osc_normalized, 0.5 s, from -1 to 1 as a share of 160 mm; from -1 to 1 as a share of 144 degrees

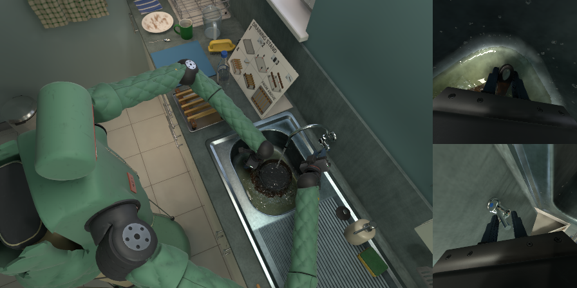R 912 -195 995, 81 49 -31, -55 45 -70, 28. L 689 4 753, -18 25 -95, 81 59 0, 27. Base. Camera 215 -485 2140, 25 42 -87, 86 -50 0

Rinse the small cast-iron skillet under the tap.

[0.000, 0.000, 0.000, 0.000, 0.000, 0.000, 0.50, 0.000, 0.000, 0.000, 0.000, 0.000, 0.000, 1.00, 0.000, 0.000, 0.000]
